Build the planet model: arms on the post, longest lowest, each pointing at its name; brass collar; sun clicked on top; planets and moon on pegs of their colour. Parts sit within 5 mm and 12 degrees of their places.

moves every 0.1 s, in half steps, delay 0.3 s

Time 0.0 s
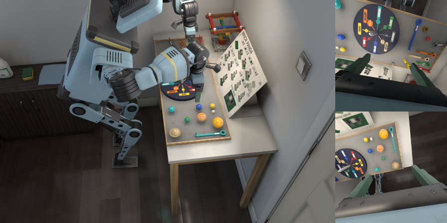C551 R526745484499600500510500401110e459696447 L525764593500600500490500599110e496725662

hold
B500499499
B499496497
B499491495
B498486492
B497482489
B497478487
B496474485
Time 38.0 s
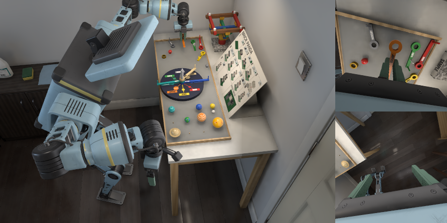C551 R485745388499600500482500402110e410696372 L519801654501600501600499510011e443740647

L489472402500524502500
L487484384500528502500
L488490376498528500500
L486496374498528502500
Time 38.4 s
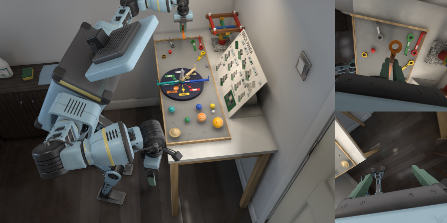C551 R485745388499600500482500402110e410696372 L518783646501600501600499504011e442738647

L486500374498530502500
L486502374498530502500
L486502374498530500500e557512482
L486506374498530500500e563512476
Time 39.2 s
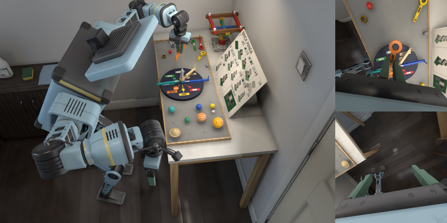C551 R485745388499600500482500402110e410695372 L512780592500600501592500460011e457742642

L490520422500518500500
L495516454498510500500
L499510478498504500500
L498506492500502500500
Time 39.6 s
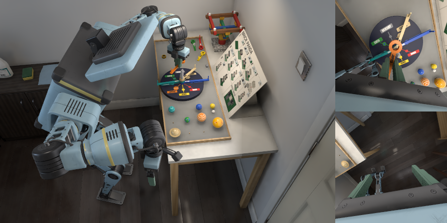C551 R485745388499600500482500402110e410696372 L509783566500600501581501442011e474746632

L500504498
hold
hold
hold
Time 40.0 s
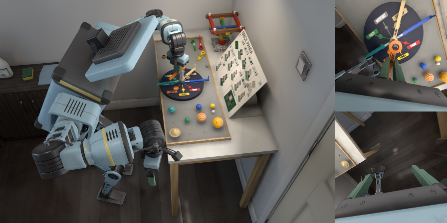C551 R485745388499600500482500402110e410696372 L508786559500600501578500438011e478748628

L500502502
L500506502500502500500
L500508502
L500508502
L500510500
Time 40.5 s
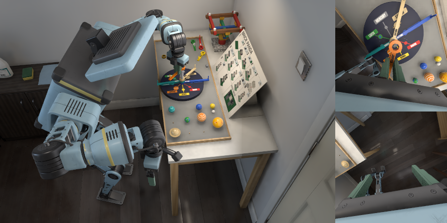C551 R485745388499600500482500402110e410696372 L509787560500600501578500437011e478749628

L498510500
L498510500
L500510500
L500510500
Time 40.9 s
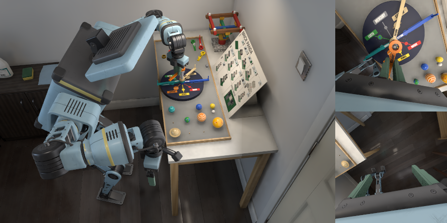C551 R485745388499600500482500402110e410696372 L508789560500600501578501437011e478749628

L500510500
L500508500
hold
hold
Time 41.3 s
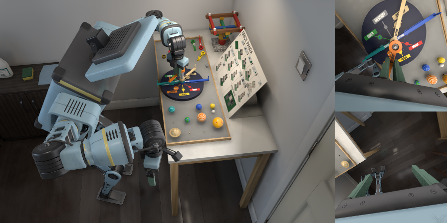C551 R485745388499600500482500402110e410696372 L508791560500600501578501437011e477750628

hold
L500520500
L500542500
L502558500
L500560502
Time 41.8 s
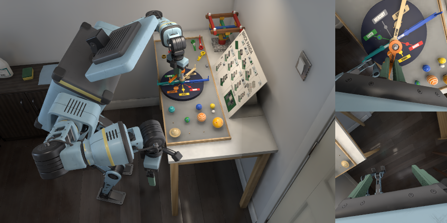C551 R485745388499600500482500402110e410696372 L508792560500600501578500437011e477751628

L500544500
L500526500500500498510
L500512500e500496500
L500504500500500500500
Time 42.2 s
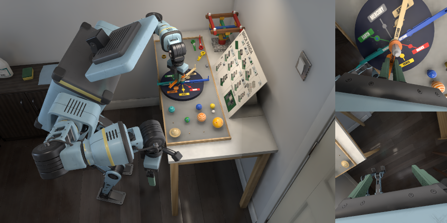C551 R485745388499600500482500402110e410696372 L508804560500600501578501437011e476755629

hold
hold
hold
L500472500
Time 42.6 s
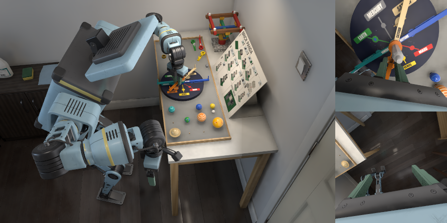C551 R485745388499600500482500402110e410696372 L508806560500600501578500437021e476755629

L502444502500498500500
L506418514500492500500
L511404532498482502494
L520416561494464504500
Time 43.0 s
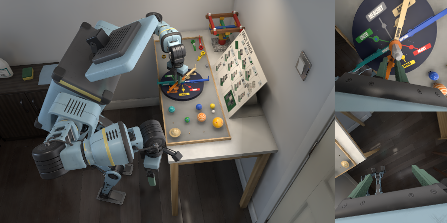C551 R485745388499600500482500402110e410696372 L509802560500600501578500437021e476754629

L529438589492448504500
L535464607492440504500
L539484611492436504500
L541498613490434502500
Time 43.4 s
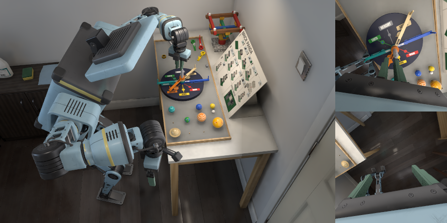C551 R485745388499600500482500402110e410696372 L512784570499600497589500454015e473747632

L541508615490434500500
L541516615490434498500
L543522613492434496500
L543526613492434496500
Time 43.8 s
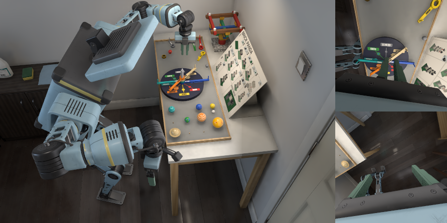C551 R485745388499600500482500402110e410696372 L520781595500599489600500502015e459743641

L543528613492436496500
L543532613492436494500
L543536611494436492500
L541540611496436492500
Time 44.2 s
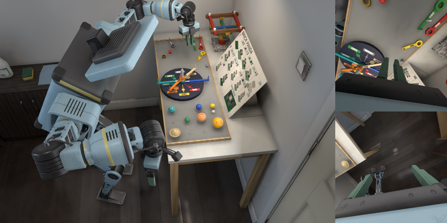C551 R485745388499600500482500402110e410696372 L529786620509598484586500550015e450741644

L541542611496438492500
L543546611496438490500
L543548609498440490500e534514487
L537548599500446492500
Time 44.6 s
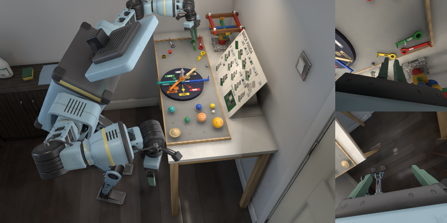C551 R485745388499600500482500402110e410696372 L539794648523596487547500588015e451743644

L534544583500452492500
L522540557500466494500
L515526532502480496500
L510514514
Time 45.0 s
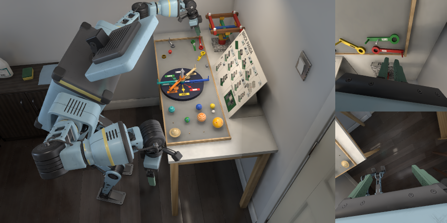C551 R485745388499600500482500402110e410696372 L546803669532595496511500599015e457746642

L504508504500498500500
L502504500
hold
hold
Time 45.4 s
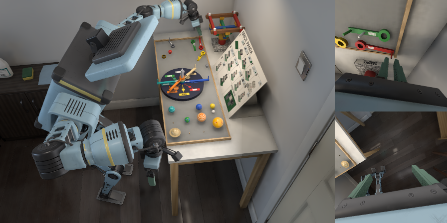C551 R485745388499600500482500402110e410696372 L549808676534594501497500600015e463749639

hold
L502518498
L502532496
L502532496
L500520500
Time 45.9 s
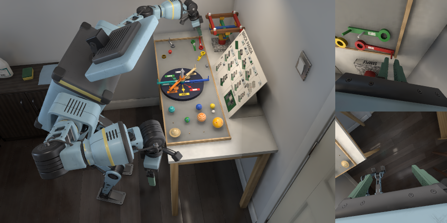C551 R485745388499600500482500402110e410696372 L549809675534594501497500600015e463749638

L500510500
hold
hold
L500500500500500500494
